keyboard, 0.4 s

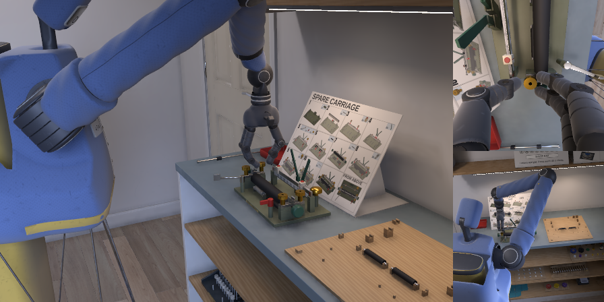R 88 498 1478, 0 100 1, -97 0 -25, 25, tips 0 -24 177, 15 23 178, -15 23 178. Base. Camera 597, -1 30 95, 100 5 0

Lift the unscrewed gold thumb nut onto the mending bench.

> s3 e42
